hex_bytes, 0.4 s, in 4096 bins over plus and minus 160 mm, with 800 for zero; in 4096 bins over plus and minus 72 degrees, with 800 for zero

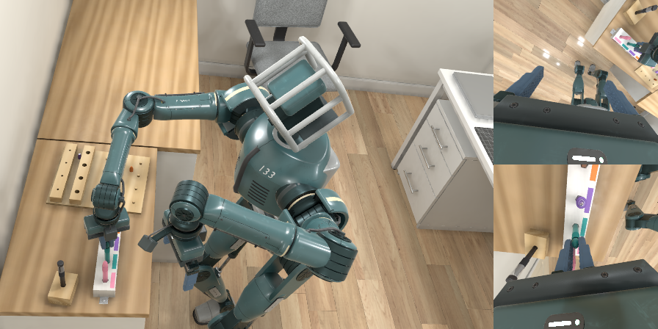R -150 1292 843, 0 100 0, 90 0 43, 12. L 39 978 612, 0 100 0, -42 0 91, 110. Base. Camera 1428, 14 72 68, 98 -19 0

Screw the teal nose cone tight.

8027F380280B7FBDAEFFF800800800800800800000800800800
